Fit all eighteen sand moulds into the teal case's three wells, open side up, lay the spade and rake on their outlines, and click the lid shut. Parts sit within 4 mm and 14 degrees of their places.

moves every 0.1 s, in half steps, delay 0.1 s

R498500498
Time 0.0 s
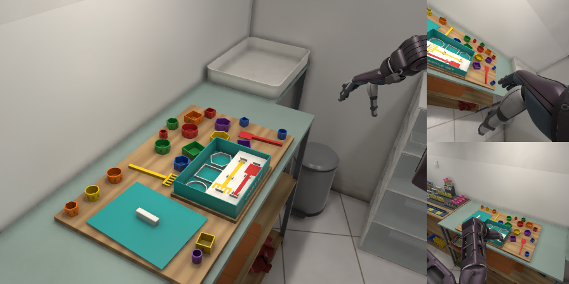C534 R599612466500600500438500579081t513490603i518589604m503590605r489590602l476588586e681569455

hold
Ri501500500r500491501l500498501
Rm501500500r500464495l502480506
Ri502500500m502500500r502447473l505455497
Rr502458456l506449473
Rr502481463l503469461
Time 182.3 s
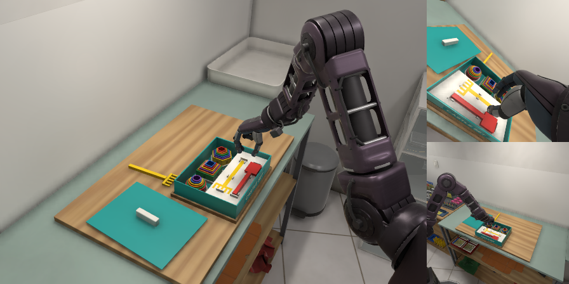C534 R527645457500600500413500549025t512521605i520558606m505558606r492534555l482533550e549548407

B512474541
B516465554
B518461560
B518463559
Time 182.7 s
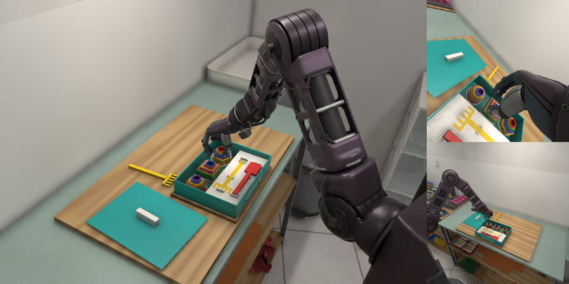C534 R501645452500600500407500537025t512521605i520558606m505558606r492534555l482533550e533548407

B515469549
B510479533
B504491515
hold
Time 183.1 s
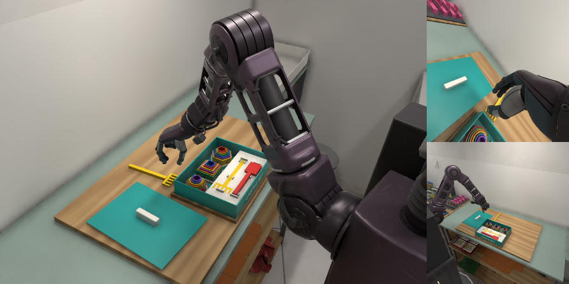C534 R476645444501600501403501525025t512521605i520558606m505558606r492534555l482533550e512548402

hold
hold
hold
hold
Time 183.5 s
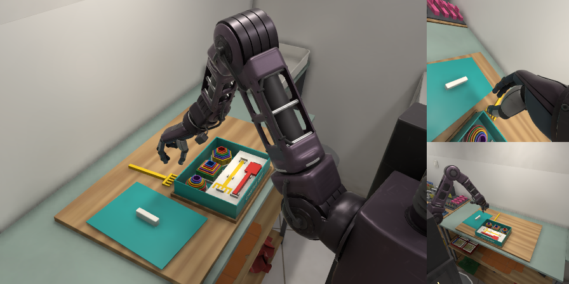C534 R477644444500600501403500525025t512521605i520558606m505558606r492534555l482533550e511548402

hold
hold
hold
R498500502502502500500
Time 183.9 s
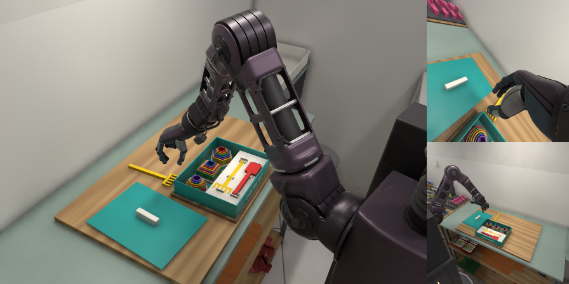C534 R477645444500600500403500525025t512521605i520558606m505558606r492534555l482533550e511548402

R491502516504510498500
R484502535508520496500e490510506
R475500555512532495500e488514511
R467496570514542495500e483518513
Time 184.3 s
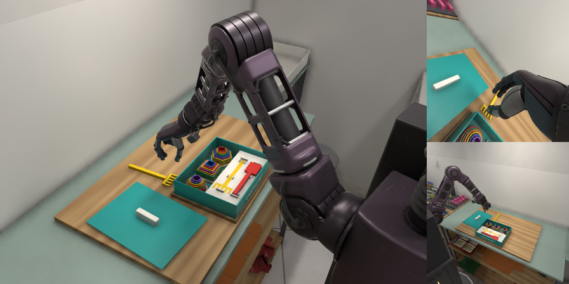C534 R474645450503600504406501534025t512521605i520558606m505558606r492534555l482533550e510549403

R460492578516554497500e477522513
R456488582516564499500e475526515
R456484580514574503500
R459480570512580509500
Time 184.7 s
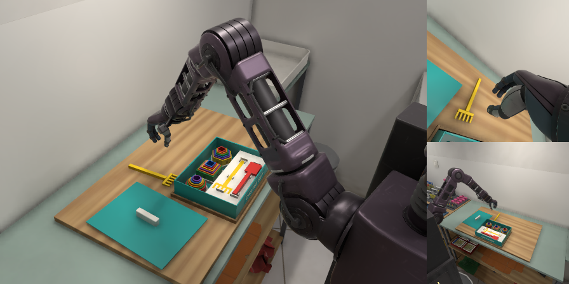C534 R466644467508599512427498569025t512521605i520558606m505558606r492534555l482533550e506553406

R465480556509582514500
R468482538505584514500
R475488519499582514500
R482492503497578514500
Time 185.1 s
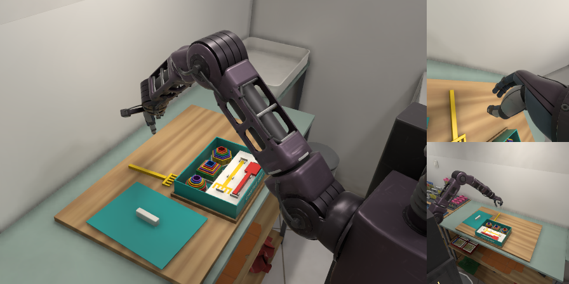C534 R459640478507599511479490597025t512521605i520558606m505558606r492534555l482533550e501559409

R490494490493572512500
R493496482490562510500e485530513
R495500478490550508500e491526514
R497500480492538506500e490520510
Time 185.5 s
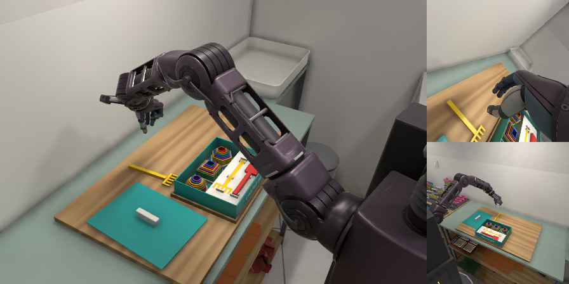C534 R456640476502600503528496596025t512521605i520558606m505558606r492534555l482533550e496565410

R499498484494524502500e492516506
R502498490498512500500e496510504
hold
R500500498
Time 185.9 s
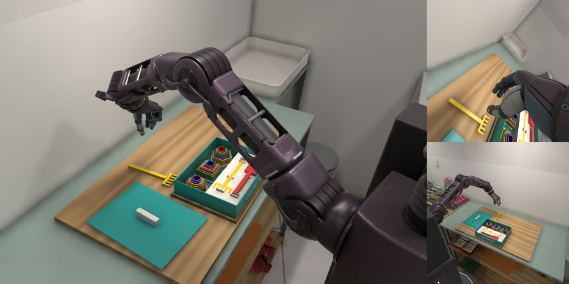C534 R456640473500600500543500590025t512521605i520558606m505558606r492534555l482533550e495568411

hold
hold
R502520498
R502544498
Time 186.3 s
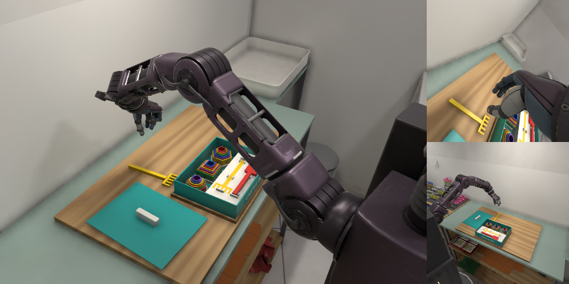C534 R456640473500600500543500590025t512521605i520558606m505558606r492534555l482533550e495568412

R502572498
R502590498
R502590498500498500500
R502576498
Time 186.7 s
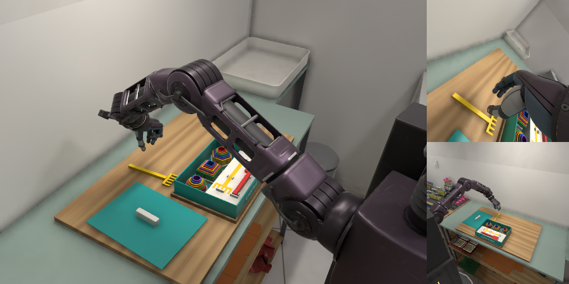C534 R456656473500600500543500591025t512521605i520558606m505558606r492534555l482533550e492575413

R502558498
R502542498
R502526498
R500514498
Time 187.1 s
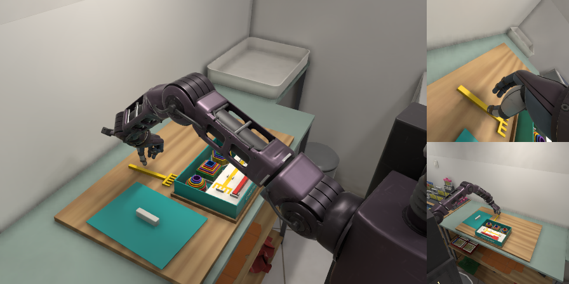C534 R456668473500600500542500591025t512521605i520558606m505558606r492534555l482533550e489583415

hold
hold
R502498498
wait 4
R500524496
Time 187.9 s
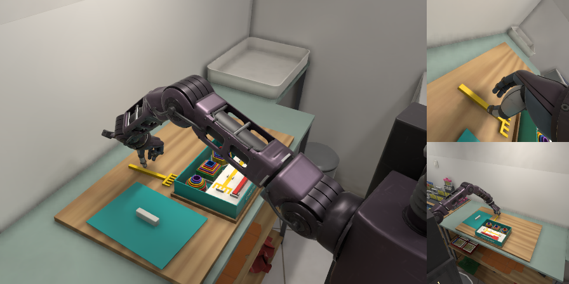C534 R456669473500600500542500591025t512521605i520558606m505558606r492534555l482533550e489585416

R502548496500502502500
R502554498
R500540498
R502522498
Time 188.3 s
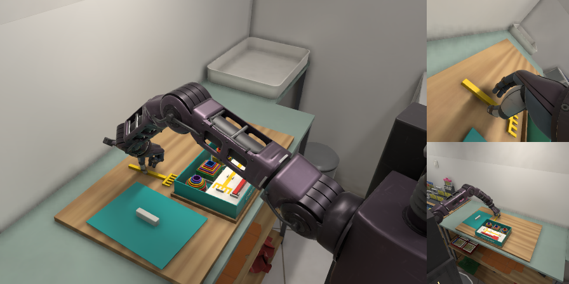C534 R456677473500600500543500590025t512521605i520558606m505558606r492534555l482533550e488590417

hold
hold
hold
Rt500506500i500494500m500495500
hold
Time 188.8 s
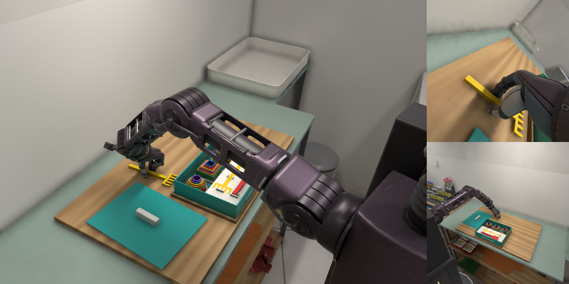C534 R456679473499600500543500590025t513521605i520558606m505558605r492534555l482533550e487592417

Rt500507500i500494500m500494500
R502502498t500508499i500494500m500494500
Rt500509499i500494500m500494500
Rt500509499i500493500m500494500
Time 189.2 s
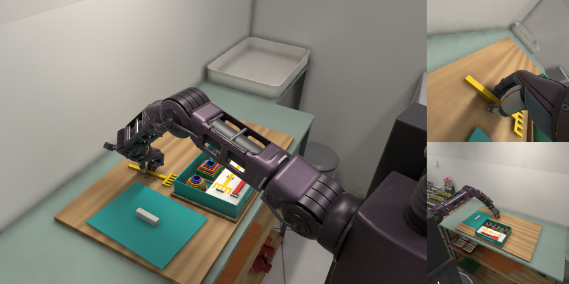C534 R456679473499600500543501590015t512523606i520551606m505551606r492534555l482533550e487592417

Rt500509499i500493499m500494499
Rt500508498i499497499m500498499
Rt501513496i498497498m499497498r500500499l500500499
Rt502517494i498495497m499495497r500500497l500500498
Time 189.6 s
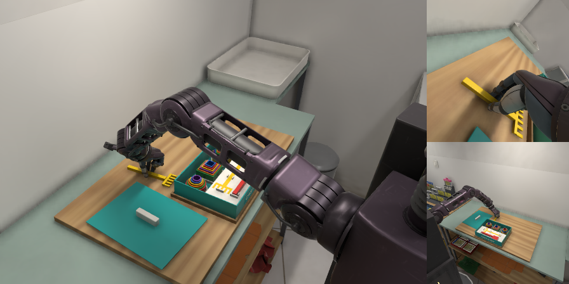C534 R456679473499600500543501590009t512525606i520546606m506547606r492534555l482533550e487592417

R502498500l501500498
R504476500500502498500t502517495i499493498m500493497l501500498
R508448498502504498500t501515495i499492497r500500498l501500498
R522422495502514498500i498491497r500500498
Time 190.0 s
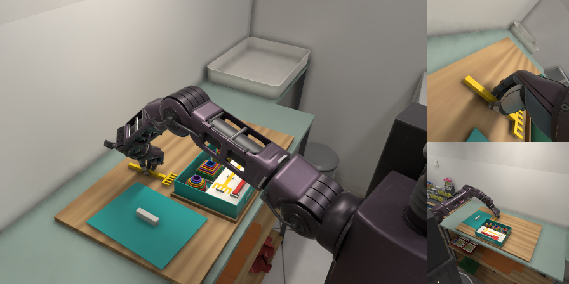C534 R456677473500600500544500590007t513528605i520547606m506548606r492534553l483533547e487591417

R536414494500524500500
R550436492500534500500i498492497r500500498l500500498
R562466491500544500500
R578488490500558498500
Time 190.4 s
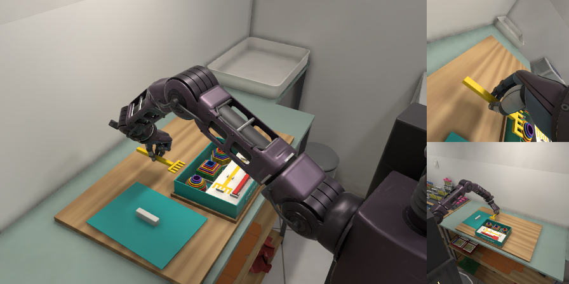C534 R464662472500600500560500580007t512527605i520547606m506548606r492534550l483533545e490579414

R592496490500566498500r500501498l500501499
R602498487500572500500
R604498487500574500500
R602500487500574500500
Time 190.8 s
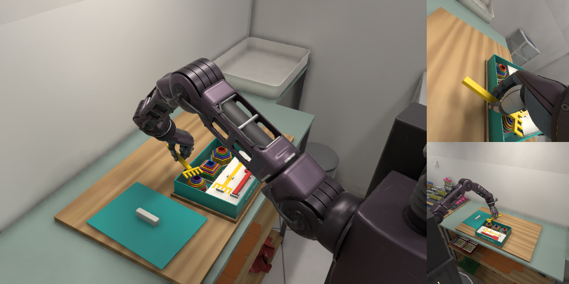C534 R483662470499600500590500543007t512527605i520547606m506548606r492535548l482534544e493575415

R600500487500572498500m499492496r500501499l500501499
R600498487498572498500
R598498487498570498500
R590500488500564500500e515508521
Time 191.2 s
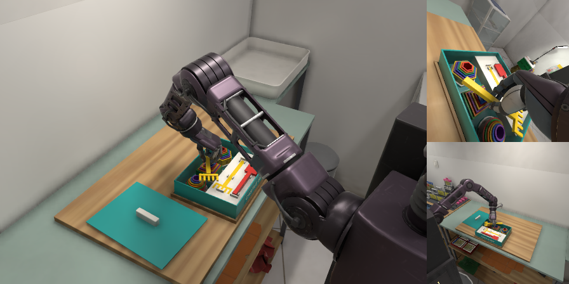C534 R504662467500600500600500492007t512527605i520547606m506547606r492535548l482535543e497574419

R578500488500556500500
R560502491500542498500
R542506494500530498500
R524510495500518498500
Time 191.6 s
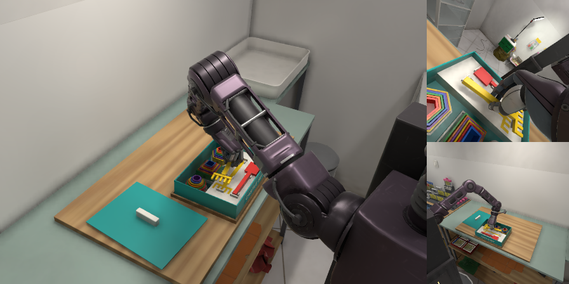C534 R519662466500600500590500457007t512527605i520547606m506547606r492535548l482535543e501575423

R512510495
R504506496
hold
R500500498
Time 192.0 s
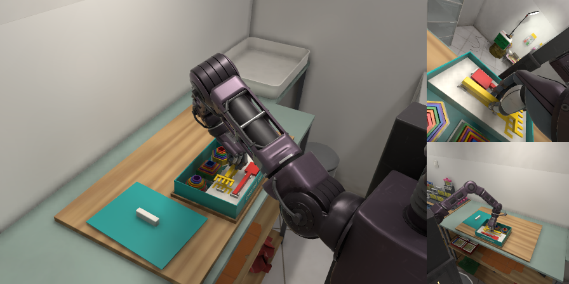C534 R521664465500600499588499452007t512527605i520547606m506547606r492535548l482535543e502577424

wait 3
Rt503516495r499501499
hold
hold
R502504494502506500500
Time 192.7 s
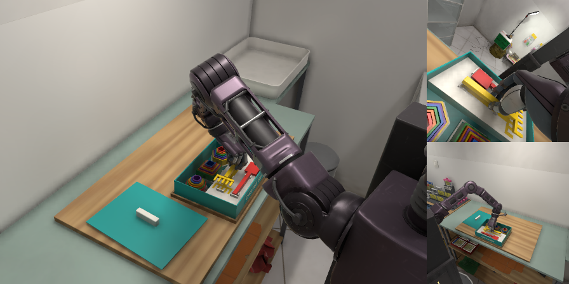C534 R521664465500600499588499452007t513527605i520547606m506547606r491536547l482535543e501577424

R502510492502510500500
R500510492502510502500
R500508494500508502500
R502504496500504500500
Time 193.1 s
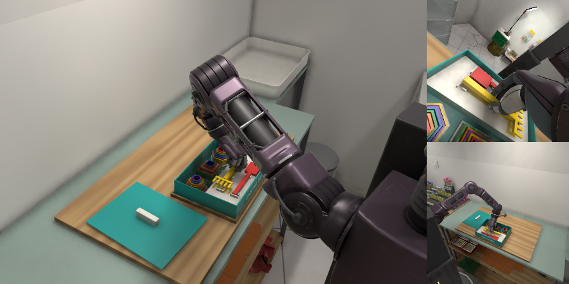C534 R521666465500600500585500448007t513527605i520547606m506547606r491536547l482535543e501578425

hold
hold
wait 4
R500498496
R500498496500496500500
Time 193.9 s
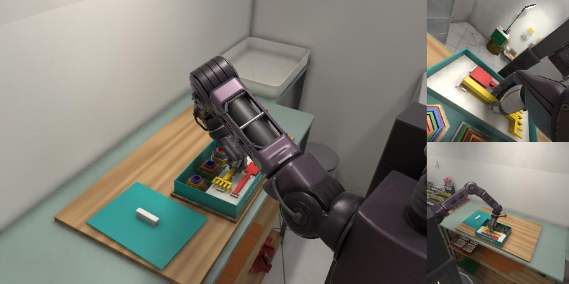C534 R521667465500600500584500446007t513527605i520547606m506547606r491536547l482535543e501579425

R500502496
R500506496
R500510496
R500512498
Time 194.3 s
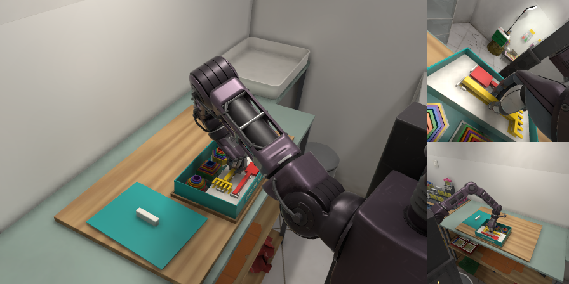C534 R521667464500600500585500448007t513527605i520547606m506547606r491536547l482535543e501579425

R500512498
R500510498
R500498498
hold
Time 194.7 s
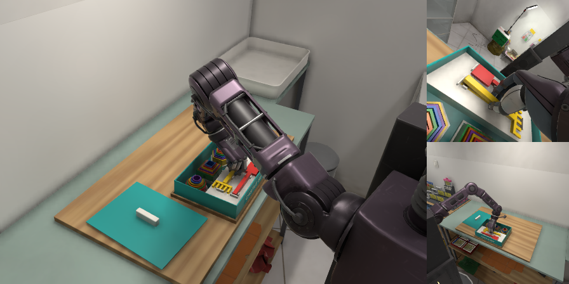C534 R521669464500600500585500448007t513527605i520546605m506547605r491536547l482535543e501580426

Rt501516495i498493498m499493497
hold
hold
hold
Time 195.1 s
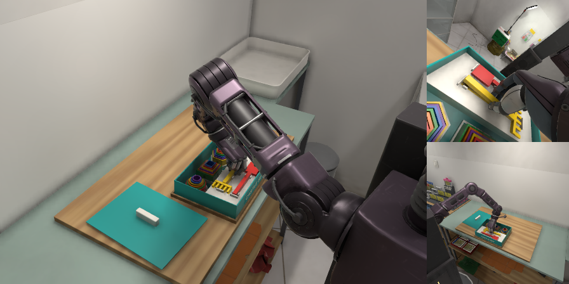C534 R521668465500600500585500448007t513527605i520547606m505547606r491536547l482535543e501580426

R500500496500498500500
R500498492500494500500
R500498492500494500500
R500504494500496500500
